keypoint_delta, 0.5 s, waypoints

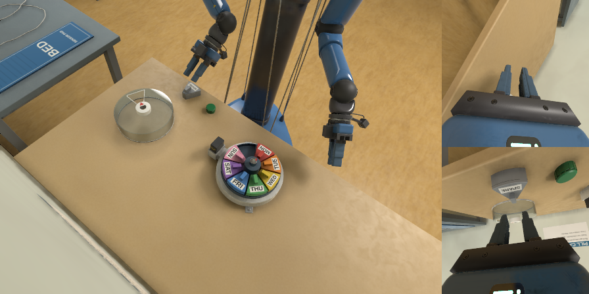R -59 782 780, -54 63 -56, 72 0 -69, 30. L 418 787 436, -5 60 -80, -2 -80 -60, 21. Base. Camera 1677, 6 85 52, 100 -7 0

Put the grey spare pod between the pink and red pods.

R486545485 L500500500 B500500500
